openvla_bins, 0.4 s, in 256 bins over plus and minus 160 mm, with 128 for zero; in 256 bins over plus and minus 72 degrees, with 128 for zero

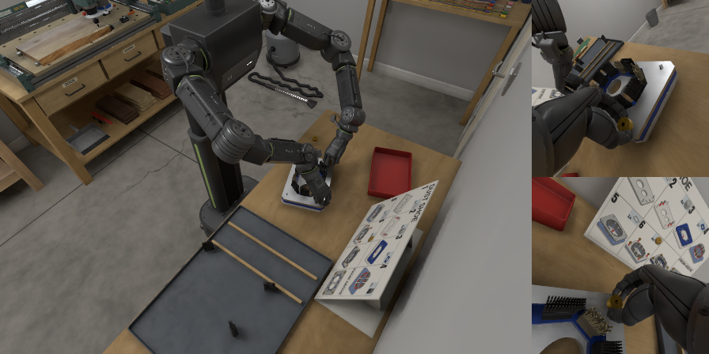R 201 82 1169, 5 63 78, 64 58 -51, 20, tips 12 21 105, 20 53 105, 5 53 106, -9 34 56, -18 33 50. L 258 -62 1284, 6 62 78, 67 -61 43, 19, tips 12 -23 104, 20 -54 105, 5 -54 105, -8 -34 55, -18 -33 49. Base. Camera 1873, -5 -63 -78

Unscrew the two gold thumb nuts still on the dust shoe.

128 128 128 125 93 86 8 129 137 124 128 124 127 127 124 126 128 128 125 128 129 125 127 127 128 125 93 85 8 129 126 127 128 130 127 128 130 127 128 128 127 128 128 127 128 128 128
